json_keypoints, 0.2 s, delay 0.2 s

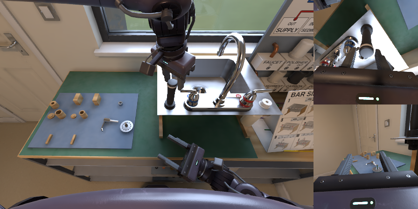R 290 -34 184, 46 86 19, 88 -47 0, 66. L 446 -57 343, 16 -15 -97, 70 71 0, 45. Base. Head 0 53. Camera 128 -2 646, 60 0 -80, 0 -100 0
{"right": {"points": [234.0, -138.1, 160.7, 251.7, -14.1, 184.0, 327.4, -54.6, 184.1]}, "left": {"points": [426.8, -38.4, 460.1, 469.1, -33.3, 343.3, 423.4, -80.0, 343.0]}, "base": [0.0, 0.0, 0.000], "head": [0.001, 0.925]}

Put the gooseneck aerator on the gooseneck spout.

{"right": {"points": [234.1, -138.0, 160.8, 251.8, -13.9, 184.0, 327.5, -54.4, 184.2]}, "left": {"points": [425.7, -36.2, 477.5, 467.4, -35.9, 361.3, 426.2, -77.2, 361.1]}, "base": [0.0, -0.1, 0.000]}
